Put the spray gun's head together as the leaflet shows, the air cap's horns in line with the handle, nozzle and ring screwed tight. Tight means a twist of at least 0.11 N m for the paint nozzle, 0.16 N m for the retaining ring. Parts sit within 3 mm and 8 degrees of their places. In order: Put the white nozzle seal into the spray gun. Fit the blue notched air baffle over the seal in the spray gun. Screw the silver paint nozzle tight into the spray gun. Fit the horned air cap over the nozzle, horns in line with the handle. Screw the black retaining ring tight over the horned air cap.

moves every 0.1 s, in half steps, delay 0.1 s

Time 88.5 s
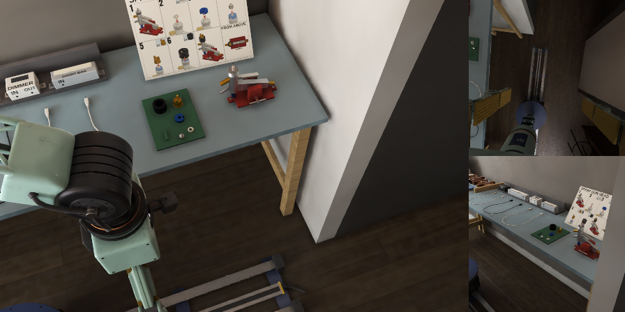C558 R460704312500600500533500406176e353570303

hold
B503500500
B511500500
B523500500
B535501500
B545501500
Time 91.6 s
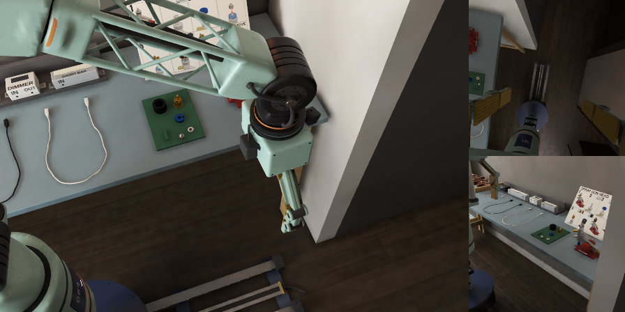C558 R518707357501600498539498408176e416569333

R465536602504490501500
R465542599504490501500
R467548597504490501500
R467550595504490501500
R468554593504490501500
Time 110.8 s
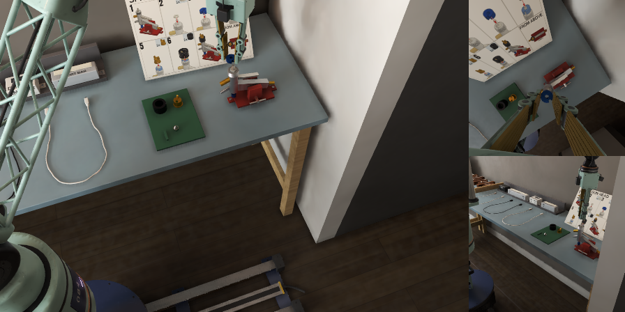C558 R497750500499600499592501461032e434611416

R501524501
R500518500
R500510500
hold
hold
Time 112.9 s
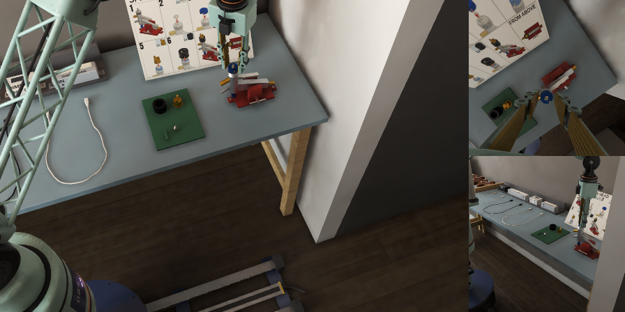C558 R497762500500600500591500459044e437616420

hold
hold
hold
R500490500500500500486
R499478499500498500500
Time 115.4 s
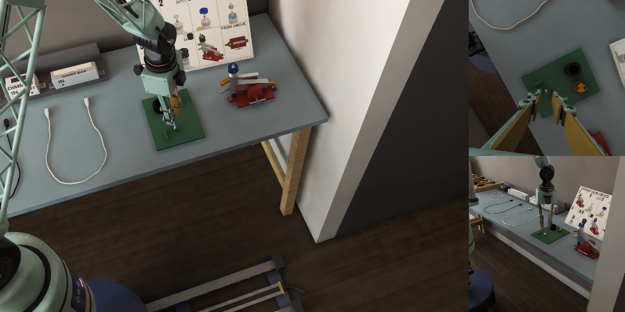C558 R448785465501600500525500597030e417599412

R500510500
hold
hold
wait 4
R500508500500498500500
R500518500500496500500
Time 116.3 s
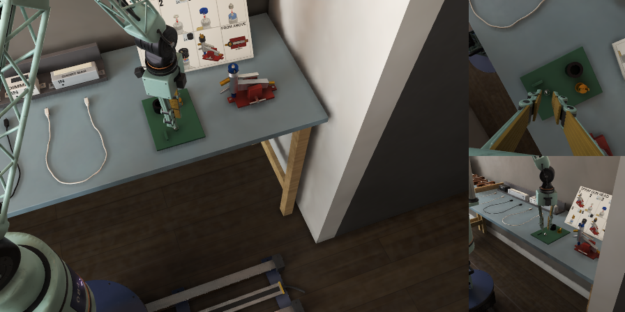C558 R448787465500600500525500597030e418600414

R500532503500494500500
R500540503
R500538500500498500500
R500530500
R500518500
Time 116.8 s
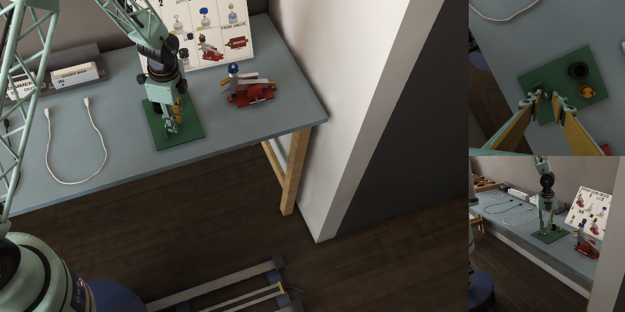C558 R448795465500600499521501598030e421606419

R500512500
R500506500
R500502500
R500500500500500500479
hold
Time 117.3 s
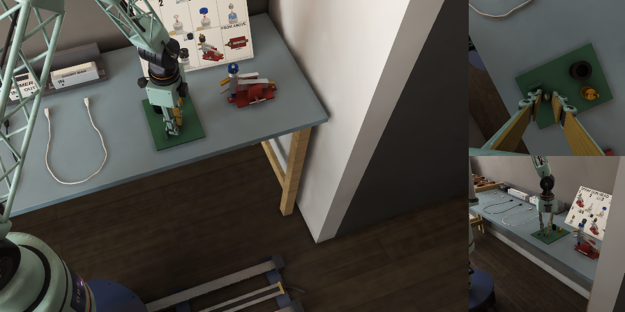C558 R448798465500600500521500598030e422608421

R500500500
hold
hold
hold
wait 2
R500490500
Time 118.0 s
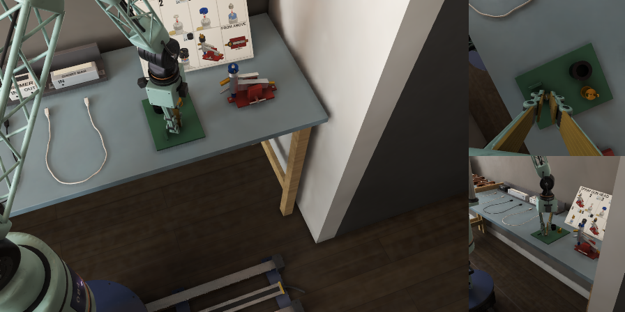C558 R448798465500600500521500598016e422607421

R500476500
R501450501
R509430505500496500500
R526420519499484501500
R549424535499474501500
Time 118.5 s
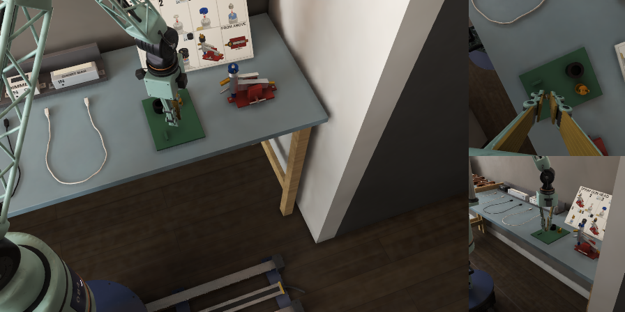C558 R449786466501600501519499598016e419602415

R567434549499464501500
R577438555499460501500
R581442559500458500500
R583446558501456499500
R581446557503456497500
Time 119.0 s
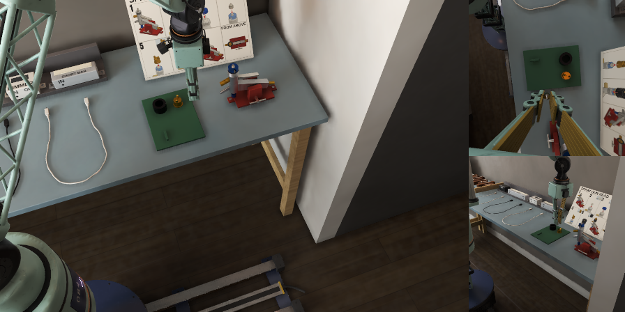C558 R468769479499600499485501599016e422600411

R580444558503456497500
R580444558503458497500
R577446555501460499500
R568454550501464499500
R558462543503468497500
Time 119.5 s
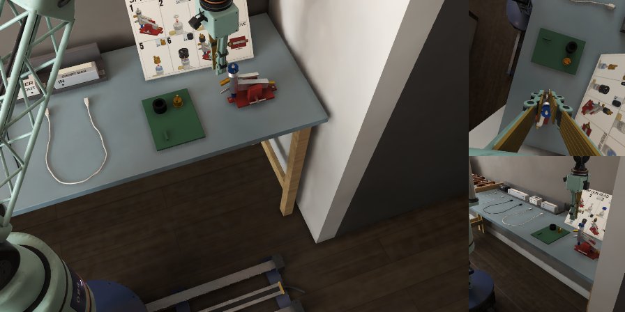C558 R488754493498600499449500586016e429606413

R548478534503474497500
R536494526503480497500
R520516516
R507530507501496499500
R501530501
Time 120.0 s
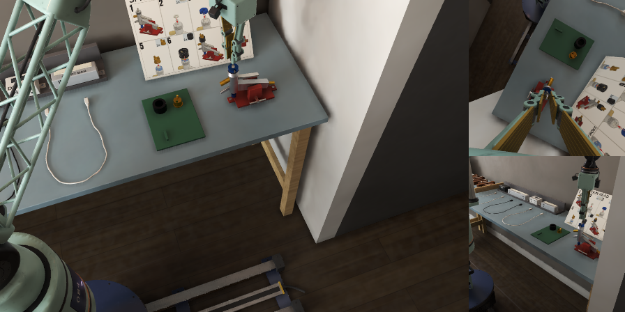C558 R497752500499600500435500576016e435612417

R500520500
R500510500
hold
hold
hold
hold
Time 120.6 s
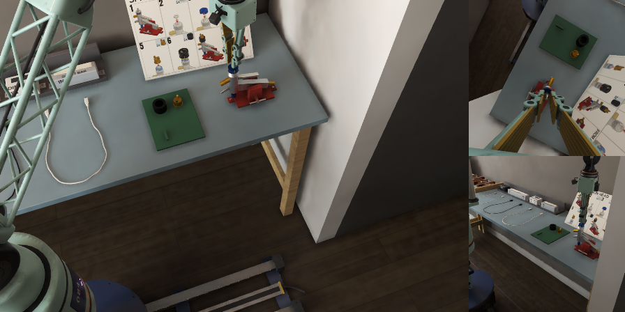C558 R497756500500600500434500575016e436613418

R500504500
R500508500
R500512500
R500512500
hold
hold
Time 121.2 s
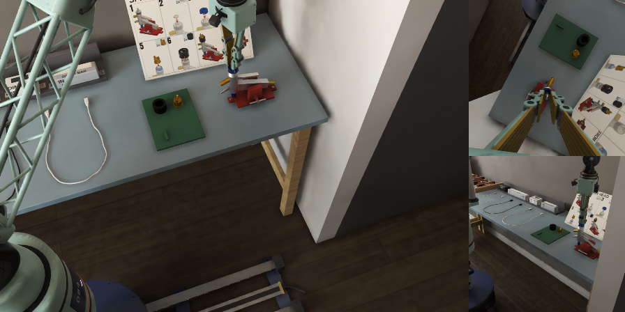C558 R497757500500600500434500575016e436614418

R501504501500534500500
R501504501501568499500
R501504501500584500500
R501504501500586500500
R500502503500586500500
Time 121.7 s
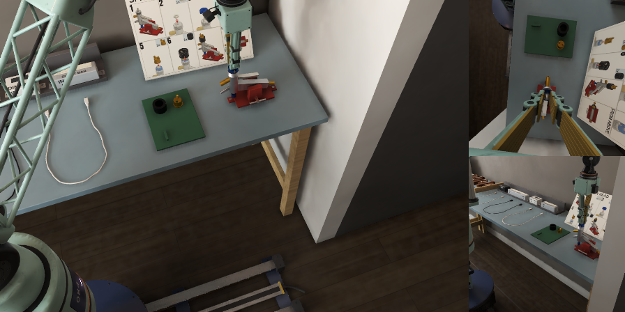C558 R497757500499600500476500597016e436614418

R500502503501586499500
R500502503500584500500
R500502503500584500500
R500502503500586500500
R500502503500586500500
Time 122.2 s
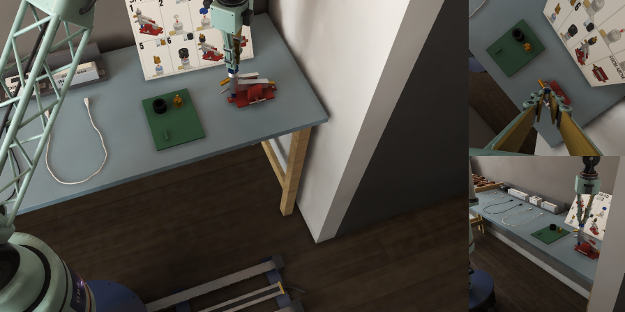C558 R497758500500600500551500586016e436614418

R500502503500584500500
R500502503500584500500
R502502504500586500500
R502502504500586500500
R502502504500586500500
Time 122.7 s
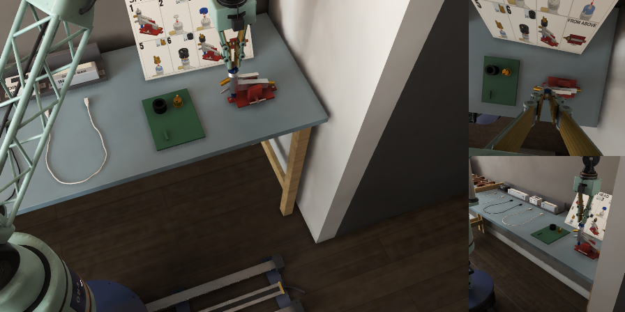C558 R497758500500600500597500526016e436614418

R502502504501586499500
R502502504501584499500
R502502504500584500500
R502502504500586500500
R502502504501586499500
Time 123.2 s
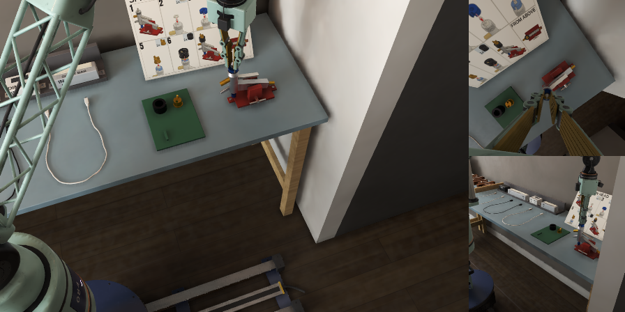C558 R497758500499600499587500451016e436614419

R503502503501584499500
R503502503501584499500
R503502503501586499500
R503502503501586499500
R503502503500586500500
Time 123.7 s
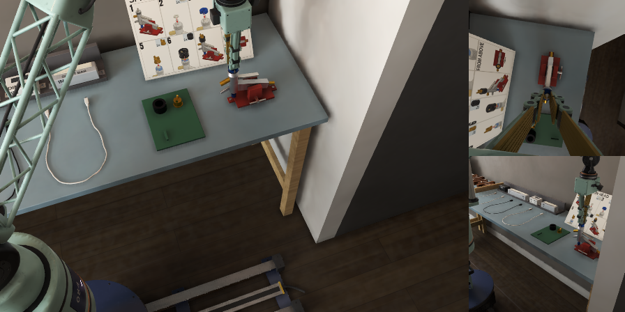C558 R497758500500600500527500404016e436614419

R503502503500586500500
R503502503501584499500
R503502503501584499500
R503500503501584499500
R503500503500586500500
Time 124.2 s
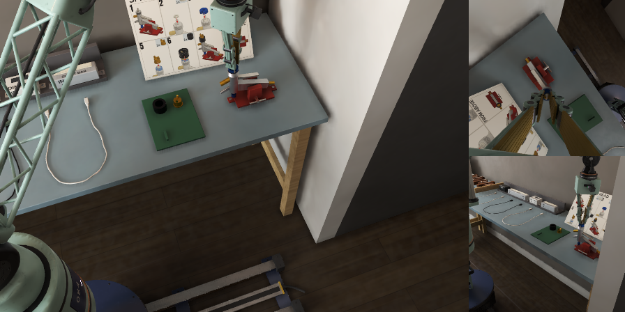C558 R497758500500600500452500412016e436614419

R504500501500586500500
R503500500501586499500
R501500501501584499500
R501500501500584500500
R501500501500586500500
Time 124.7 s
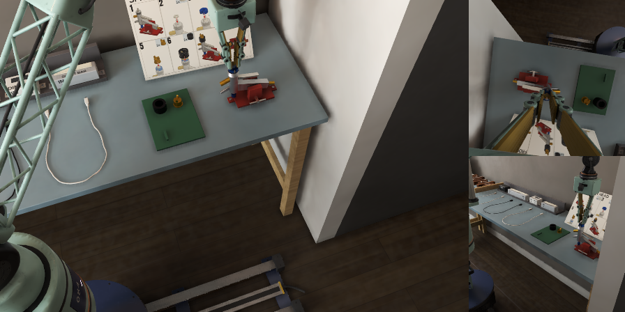C558 R497758500500600500404500471016e436614418

R501500501500584500500
R501500501500584500500
R501500501500578500500
R501500501501550499500
hold
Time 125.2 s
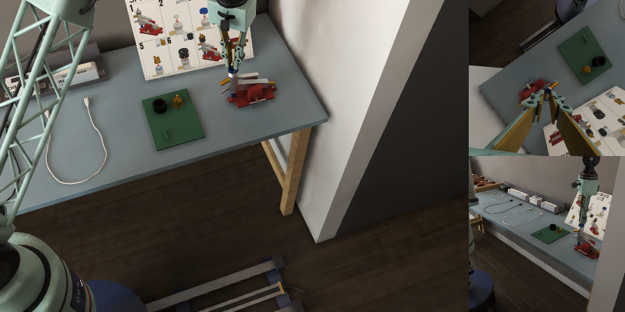C558 R497758500500600500410500543016e436614418

R501500501500502500500
hold
hold
R501500501500498500510
hold
hold
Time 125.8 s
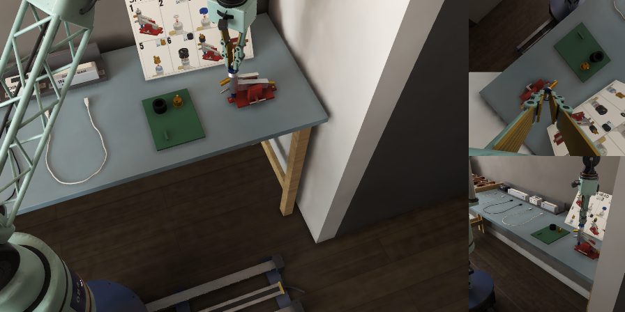C558 R497758500499600500411499546016e436614419

hold
R499500499501498499500
R499500499501484499500
R499500499500466500500
R500500500499444499500
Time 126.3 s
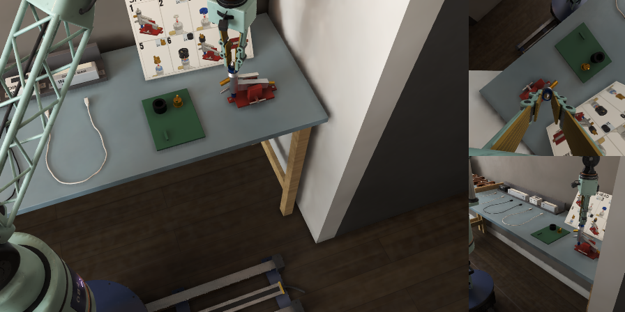C558 R497758500500600501409500542026e436614418

R500500500499426499500
R499498501500418500500
R500500500500418500500
R500502500500418500500
R500500500500418500500
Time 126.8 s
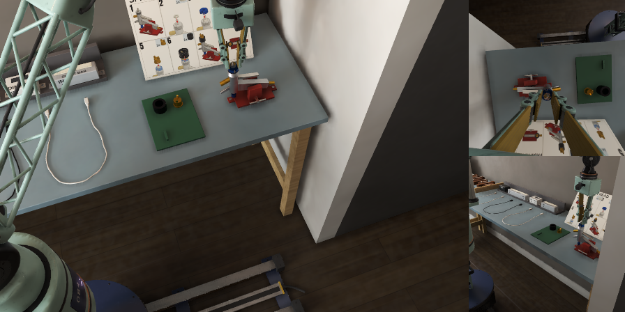C558 R497758500500600500402500479026e436614418

R500500500500418500500
R500500500500418500500
R500500500500418500500
R500500500499418501500
R500500500499420501500
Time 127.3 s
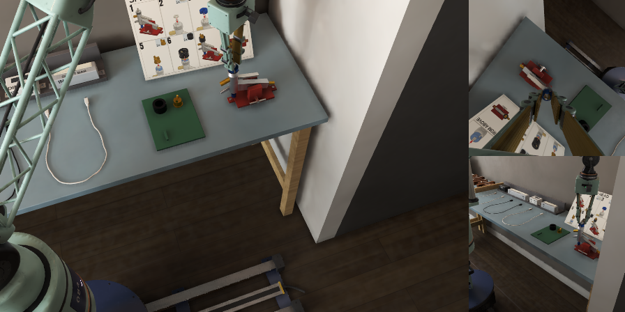C558 R497758500500600500444500417026e436614418

R500500500500420500500
R500500500500418500500
R500500500500418500500
R501502501500418500500
R500502500500418500500
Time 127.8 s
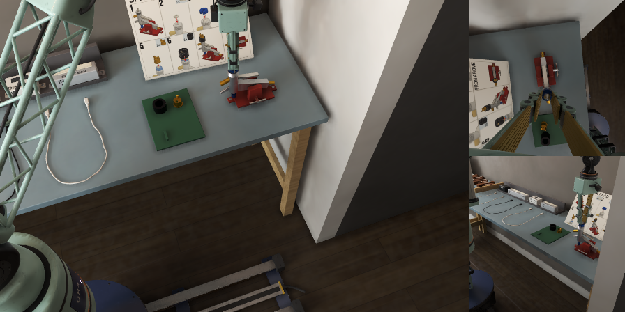C558 R497758500500600500516500401026e436614419

R500498500500418500500
R500498500500418500500
R500500500500418500500
R500502500500418500500
R500500500500420500500
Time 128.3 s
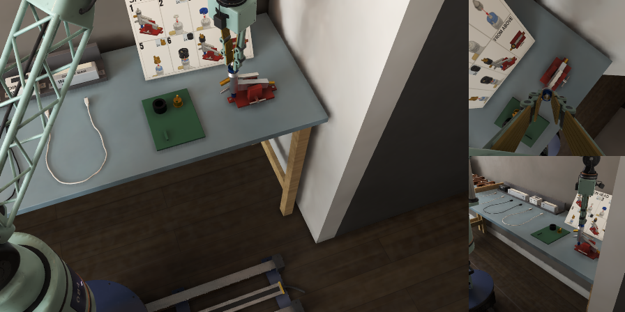C558 R497758500500600500579500439026e436614419

R500500500500420500500
R500500500500418500500
R500500500500418500500
R500500500500418500500
R500500500500418500500
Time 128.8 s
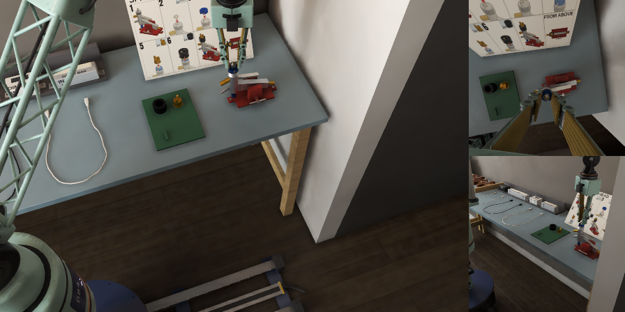C558 R497758500500600500600500510026e436614419

R500500500500418500500
R500500500500418500500
R500500500500418500500
R500500500500418500500
R500500500500418500500
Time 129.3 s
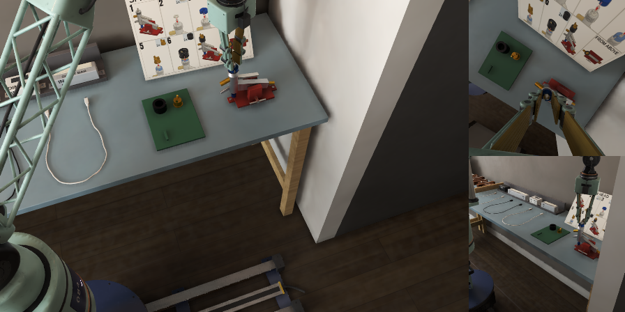C558 R497758500500600500565500576026e436614419

R500500500500418500500
R500500500500420500500
R500500500500434500500
R500500500500464500500
R500500500
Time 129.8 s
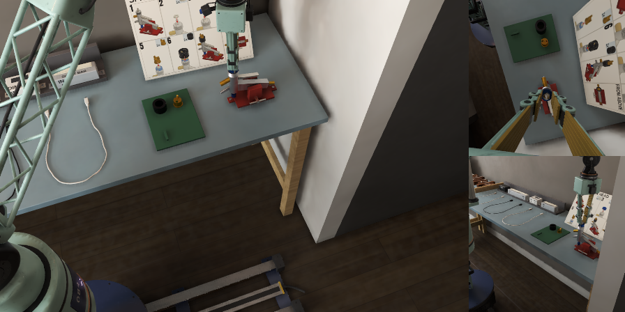C558 R497758500500600500500500600026e436614419

hold
hold
hold
R500500500500502500483
hold
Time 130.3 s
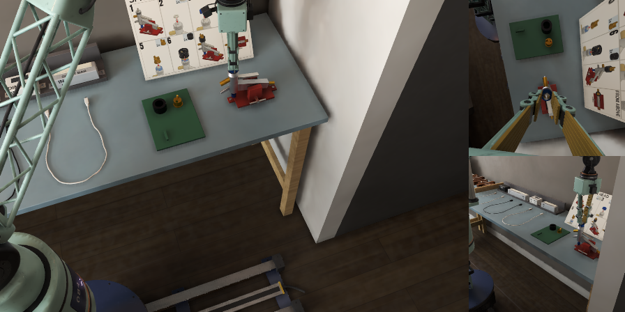C558 R497758500500600500495500600026e436614419

hold
hold
hold
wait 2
R500502500500514500500
R500502500500532500500
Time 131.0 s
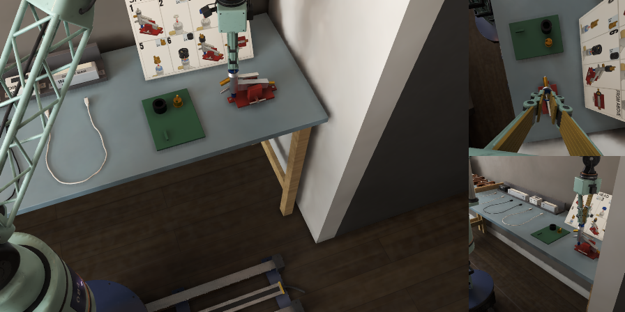C558 R497758500500600500496500600016e436614419

R501502501500554500500
R500502503500572500500
R500502503500580500500
R500502503501582499500
R501502501501582499500
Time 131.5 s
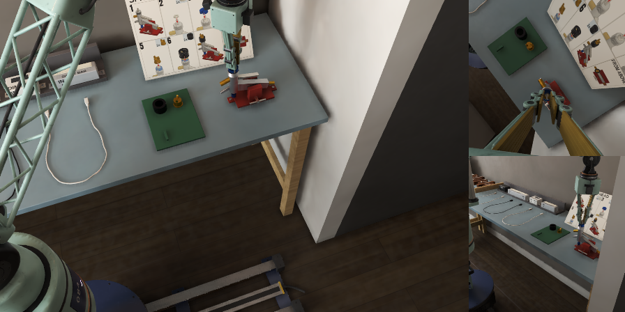C558 R497758500500600499546501589016e436614419

R500502503500582500500
R500502503501582501500
R500502503501582499500
R500502503501582499500
R500502503500584500500
